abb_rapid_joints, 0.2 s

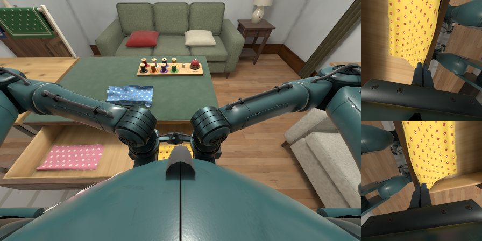R joints 83 26 -99 135 78 -86 19, 249 -58 823, -1 0 -100, 100 1 -1, 2. L joints 84 32 -99 139 77 -86 18, 248 84 825, 0 0 -100, -100 -1 0, 2. Torso joints 317. Base. Head 0 52. Camera 104 0 1238, 62 0 -79, 0 -100 0
T_ROB_R: MoveAbsJ [83.1,25.5,-98.5,134.6,78.2,-86.2,19.5], vmax, fine, tool0;
T_ROB_R: g_MoveTo 1.7;
T_ROB_L: MoveAbsJ [83.5,31.5,-98.9,138.6,77.4,-86.1,18.4], vmax, fine, tool0;
T_ROB_L: g_MoveTo 1.7;
Set_torso [317.0];
Set_base [0.0,0.0,0.0];
Set_head [-0.1,52.0];

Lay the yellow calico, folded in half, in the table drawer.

T_ROB_R: MoveAbsJ [81.2,25.6,-100.6,133.4,75.1,-85.1,19.3], vmax, fine, tool0;
T_ROB_R: g_MoveTo 0.3;
T_ROB_L: MoveAbsJ [81.9,31.4,-101.3,137.5,74.2,-84.8,17.9], vmax, fine, tool0;
T_ROB_L: g_MoveTo 0.3;
Set_torso [319.6];
Set_base [0.0,0.1,0.0];
